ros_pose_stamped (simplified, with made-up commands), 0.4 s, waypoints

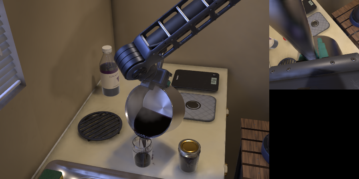R 610 12 258, -26 -69 -67, -94 35 0, 21. Camera 454 865 789, 24 -80 -54, -96 -26 -4
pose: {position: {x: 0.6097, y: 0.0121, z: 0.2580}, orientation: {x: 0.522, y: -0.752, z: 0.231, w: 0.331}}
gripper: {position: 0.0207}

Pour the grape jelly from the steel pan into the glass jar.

pose: {position: {x: 0.6102, y: 0.0148, z: 0.2614}, orientation: {x: 0.521, y: -0.750, z: 0.233, w: 0.334}}
gripper: {position: 0.0001}
